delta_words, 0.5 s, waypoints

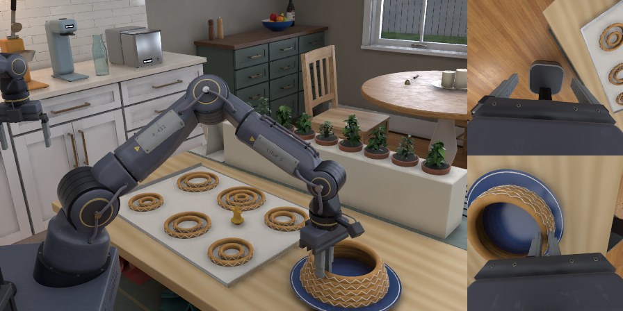R 174 650 903, 0 100 0, -77 0 -63, 12. L -610 453 1277, 0 100 0, 100 0 8, 110. Base. Camera 728, -2 37 93, 100 4 0

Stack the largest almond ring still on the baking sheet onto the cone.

R right 0 open 15 L right 0 B500500500
